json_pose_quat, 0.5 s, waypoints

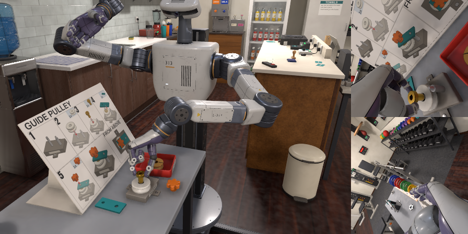R 537 -161 485, 76 62 -20, 52 -77 -38, 96, tips 15 -12 123, 21 106 124, 4 106 125, -13 107 122, -28 104 102. L 648 53 78, 38 6 -92, -17 99 0, 12, tips 15 -28 124, 15 -64 125, 7 -45 62, -10 -42 56, -22 -42 51. Camera 1271 385 553, -87 -31 -39, -33 94 0
{"right": {"position": [0.537, -0.161, 0.485], "rotation": [0.325, -0.768, -0.108, -0.541], "gripper": 0.096, "thumb": [0.015, -0.012, 0.123], "index": [0.021, 0.106, 0.124], "middle": [0.004, 0.106, 0.125], "ring": [-0.013, 0.107, 0.122], "little": [-0.028, 0.104, 0.102]}, "left": {"position": [0.648, 0.053, 0.078], "rotation": [0.197, -0.082, 0.977, 0.016], "gripper": 0.012, "thumb": [0.015, -0.028, 0.124], "index": [0.015, -0.064, 0.125], "middle": [0.007, -0.045, 0.062], "ring": [-0.010, -0.042, 0.056], "little": [-0.022, -0.042, 0.051]}}

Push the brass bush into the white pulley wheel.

{"left": {"position": [0.648, 0.053, 0.056], "gripper": 0.000, "thumb": [0.016, -0.038, 0.122], "index": [0.017, -0.055, 0.123], "little": [-0.021, -0.042, 0.051]}}
